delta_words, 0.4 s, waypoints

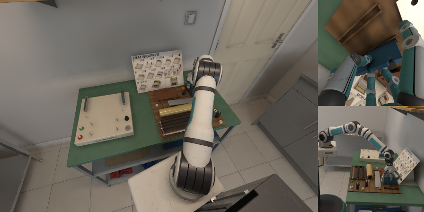R 258 752 832, -6 98 20, -97 0 -25, 4, tips 0 -9 146, 89 -29 145, 6 9 146, -6 9 146, -91 -29 145. Base. Camera 819, 0 77 63, 100 0 0

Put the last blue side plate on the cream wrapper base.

R left 20 up 70 tipaway 0 open 5t500523483i500500500m487481485r512483485l501500500 B499501500
